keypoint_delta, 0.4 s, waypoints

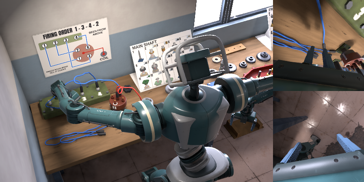R 569 1515 1215, 0 100 0, 92 0 -39, 110. L -371 1363 1220, 40 92 -3, 69 -28 67, 26. Base. Camera 2211, -2 70 71, 100 3 0

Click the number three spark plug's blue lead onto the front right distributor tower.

R500500500 L518526529522487467543468448
